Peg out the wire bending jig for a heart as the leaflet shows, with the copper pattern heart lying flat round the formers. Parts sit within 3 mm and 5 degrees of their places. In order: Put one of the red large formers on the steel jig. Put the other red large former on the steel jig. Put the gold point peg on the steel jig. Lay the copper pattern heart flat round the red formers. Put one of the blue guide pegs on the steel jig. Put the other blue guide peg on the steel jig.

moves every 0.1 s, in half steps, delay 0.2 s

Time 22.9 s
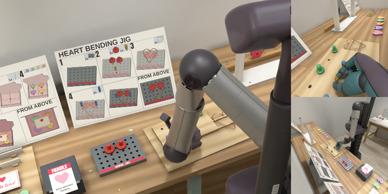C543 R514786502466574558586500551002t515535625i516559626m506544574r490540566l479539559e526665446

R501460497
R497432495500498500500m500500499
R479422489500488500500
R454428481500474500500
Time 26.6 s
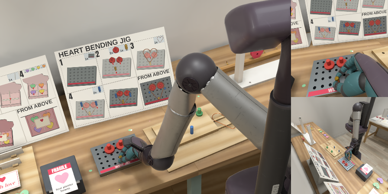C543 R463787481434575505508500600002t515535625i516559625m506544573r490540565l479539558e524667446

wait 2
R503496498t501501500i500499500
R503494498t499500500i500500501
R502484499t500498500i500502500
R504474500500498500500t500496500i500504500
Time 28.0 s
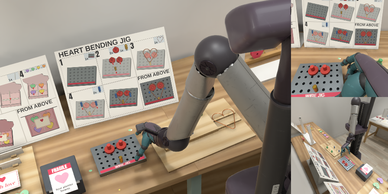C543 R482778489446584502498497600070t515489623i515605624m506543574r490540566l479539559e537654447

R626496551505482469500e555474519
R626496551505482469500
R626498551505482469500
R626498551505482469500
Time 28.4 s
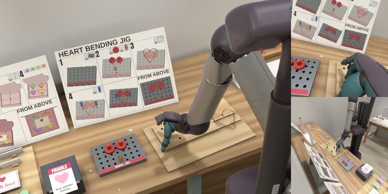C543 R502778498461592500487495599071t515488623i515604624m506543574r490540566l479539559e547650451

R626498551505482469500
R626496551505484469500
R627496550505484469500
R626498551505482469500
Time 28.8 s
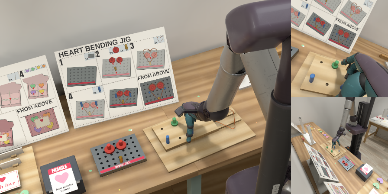C543 R523778507478598500476495597071t515488623i515604624m506543574r490540566l479539559e556647455

R625500550505482469500
R620502550505484469500
R609510543504486472500
R594518537505486476500
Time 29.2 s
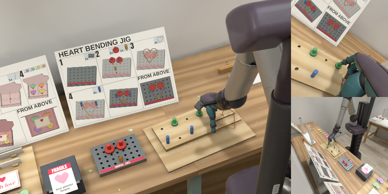C543 R543778516495600501466497594071t515488623i515604624m506543574r490540566l479539559e565646459

R572530527503490482500
R551536519502492487500
R529534510
R516528504
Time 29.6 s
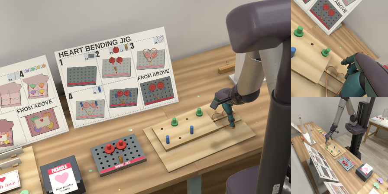C543 R556782521506600503460500592071t515488623i515604624m506543574r490540566l479539559e568649464

R507516500
hold
hold
hold
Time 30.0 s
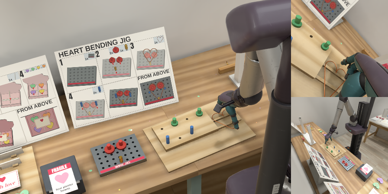C543 R558786522508600503459500591071t515488623i515604624m506543574r490540566l479539559e568651468

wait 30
R502506499
R502514499
R504522500502500499500
R504528500
R504524500
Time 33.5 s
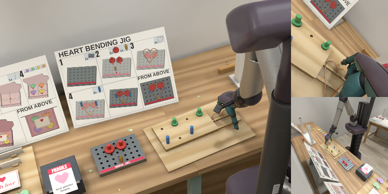C543 R558787522508600503459500591071t515488623i515604624m506543574r490540566l479539559e567653469

R502520499
R502510499500502500500
hold
hold
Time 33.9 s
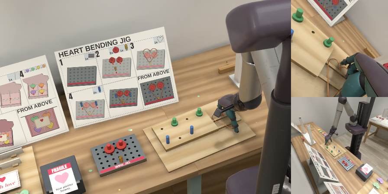C543 R559791522508600504459500591071t515488623i515604624m506543574r490540566l479539559e565656472

hold
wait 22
Rt500508501i500495501
Rt500510501
Ri500495501
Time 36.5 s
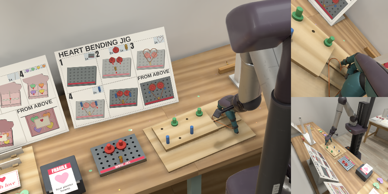C543 R559792522508600504460500592071t515488623i515604624m506543574r490540566l479539559e564656472

Ri499501499
Rt500505501i500501500m500500499r500500499l500500499
Rm500500497r500500497l500500498
Rt500506501i500499500l501500497
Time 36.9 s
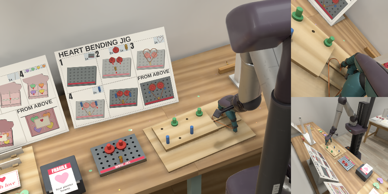C543 R559792522508600504460500592060t516496624i515597626m506543574r490540566l479539559e564656472

R502492499i500497501m500500497r500500497
R502482499m500500497l500501498
R498462497i500496501r499501498
R492444495m500500498
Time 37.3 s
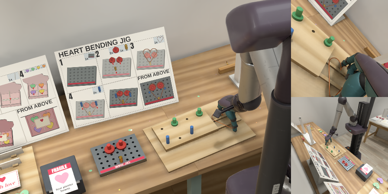C543 R559791522508600504460500592058t516498624i515599626m506544571r490540562l479539556e565655471

R470430488
R442426481
R410440470
R384458461500502500500
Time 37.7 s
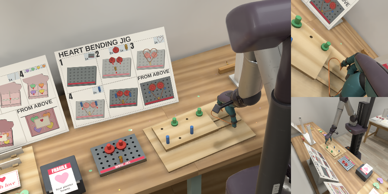C543 R556783521508600504460500592058t516498624i515598626m507544568r490541561l478540555e566648462

R370478456
R361490454500502500500
R359496453500502500500
R359498453500502500500
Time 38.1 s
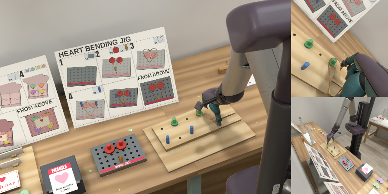C543 R538776515508600504461500592058t516498624i515598626m507544568r490541561l478540555e551646449

R359498453500502500500
R360498452
R360498452500502500500
R358498452
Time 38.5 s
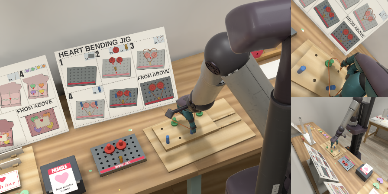C543 R515776508508600503462500593058t516498624i515598626m507544568r490541561l478540555e534652433

R358498452503502501500
R358498452503502501500
R360498452e442572409
R363498453501502502500e451572425
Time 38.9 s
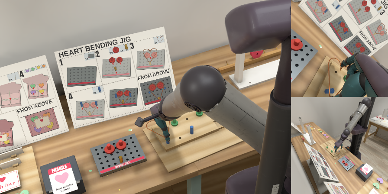C543 R492776500509600503463500593058t516498624i515598626m507544568r490541561l478540555e520662415

R372502457
R386508460500502500500
R409520468500502500500
R430528476t498503501
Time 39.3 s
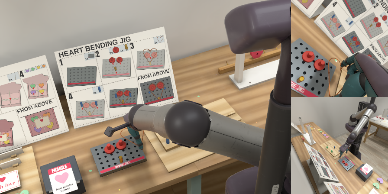C543 R470777493508600504464500593058t516498624i515598626m507544568r490541561l478540555e513673404

R459530485
R479526492
R492518495t501504500
hold
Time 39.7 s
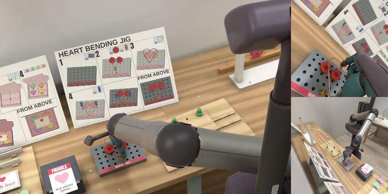C543 R459781489509600504465500594058t514498625i515598626m507544568r490541561l478540555e509681402

hold
hold
hold
R504502500499502505500
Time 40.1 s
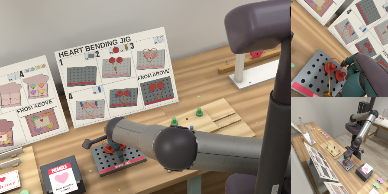C543 R458783489508600504465500594058t515498624i515598626m507544568r490541561l478540555e509682402

R504508500498502508500
R504512500
R503516498
R502520499499500503500
R502522499
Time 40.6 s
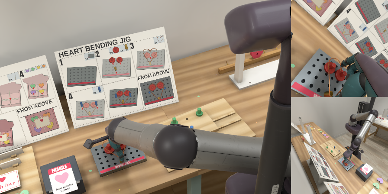C543 R459784489505600503466499594058t515498624i515598626m507544568r490541561l478540555e509682403

R502520499501500502500
R502516499
R502512499
R502510499
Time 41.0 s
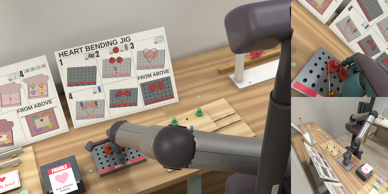C543 R459788489504600502466499594058t515498624i515598626m507544568r490541561l478540555e508684403

hold
hold
hold
Rt501503501i500497501
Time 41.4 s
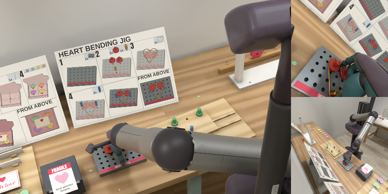C543 R459789489504600503466499594058t515498624i515598626m507544568r490541561l478540555e508684403

R502496499t500501500i500499500
R502488499t500499500i500501500
R502476499t500497500i500503499
R502462499t500497500i500505499
R502454499
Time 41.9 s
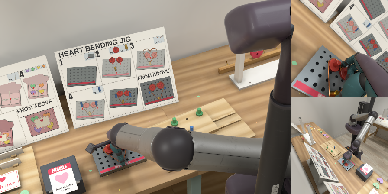C543 R459789489504600503466499594060t515496624i515597626m507544568r490541561l478540555e508684403

R503456501t500496500i500502499m500500502r500500502l500500501
R503466501m500500504l501499502
Ri500501500m500500505l501499503
R502490499r500500502
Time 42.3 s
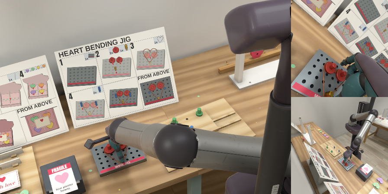C543 R459782489504600503466499594066t515492624i515601625m506543569r490541562l478540556e510680402

Rt500501500r500500502l500500502
Rm500500501r500500502
hold
hold
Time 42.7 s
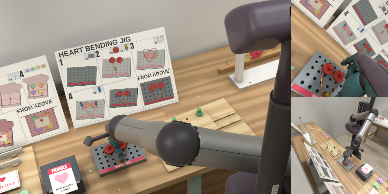C543 R459781489504600503466499594066t515492624i515602625m506543574r490541565l478539559e510679402

R503490498t500514500i500488500r500499501
R504480500
R512468500496500505500t500512500i500489500
R521458504492498510500t500512500i500489500
R538462510486500515500t500514500i500488500
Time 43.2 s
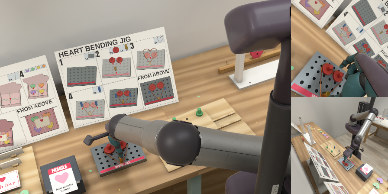C543 R459778489504600502466499594047t515505624i515590625m506543574r490540566l478539559e511677402

R554468512481500523500t500513500i500489500
R564480513480506528500t500510500i500488500
R566484514481512530500t500508500i500488500
R568490513483518531500t500508500i500494500
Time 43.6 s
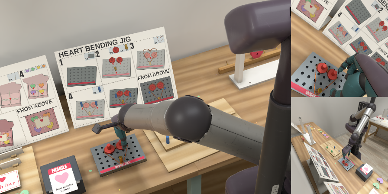C543 R466773490493600493466504594025t515520624i515575626m506543574r490540566l478539559e519663414

R570494512485522530500t500502500i500495500
R570496512490524529500t500503500
R570496512494528529500i500496499
R571498509496530528500t500504499i500495499m500500498r500501498l501500498
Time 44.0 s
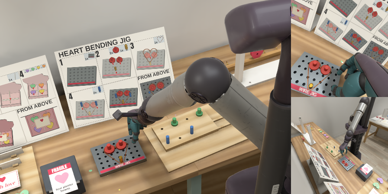C543 R476772493476596486476508597015t515526624i515567626m507543574r490540566l478539559e531653429

R571500509497530527500t500502500i500497500m499500500r500501500l501500500
R571500509499530526500t500503499i500497499m500500498r500500498l500500499
R571502509502530527500t500500501i500502500m500500501r500500501l500500501
R570504508504530526500t500499500
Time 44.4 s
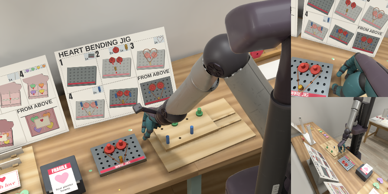C543 R486772495459591490491507599009t515529624i516562625m506543573r490540565l479539559e542648440

R569508506506530526500
R564512506508528525500
R560518507510524524500
R552526506509518523500
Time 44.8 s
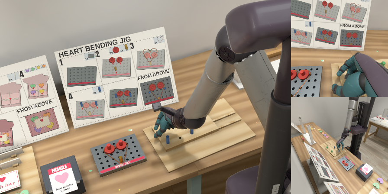C543 R496773497446584500507504600011t515528624i516564625m506543574r490540566l479540559e548648449

R543536502509514520500
R531542501
R516542500
R506534499502502503500
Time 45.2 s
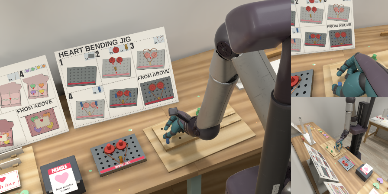C543 R503778498437577510516500599011t515528624i516565625m506543574r490540566l479540559e547654458

R503524498
hold
hold
hold
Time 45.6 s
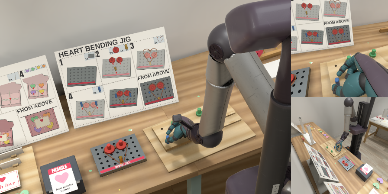C543 R504783498436576511516500599011t515528624i516565625m506543574r490540566l479540559e544658462

R502500499
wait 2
Rt500505500i500497500
hold
Ri500497500
Rt500504500i500496500
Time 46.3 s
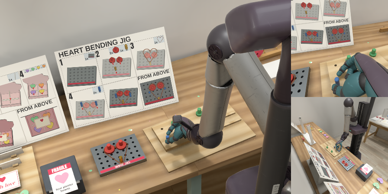C543 R504783498436576511517500599008t515530624i516563625m506543574r490540566l479540559e544659462

hold
Rt500503500i500496500
Rt500499500i499500500
Rt500500499i500500499r500500499
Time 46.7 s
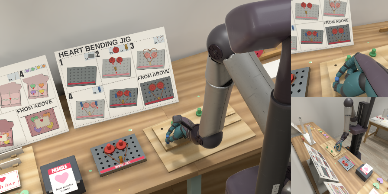C543 R504783498436576511517500599003t515534624i516560625m506543574r490540566l479540559e544659462

R502492499t500502500i500499500m500500499l500500499
R502482499
R496464498i500498500r500500499
R486444496500498500500m500500499
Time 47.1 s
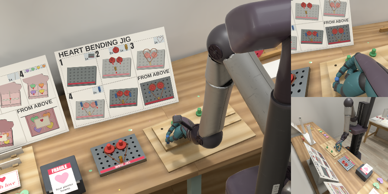C543 R504783499436576511517500599003t515534624i516560625m506544573r490540565l478540559e544658462

R460438491500492500500i500497499
R426446485500486500500
R394464481500480500500
R376480478500476500500
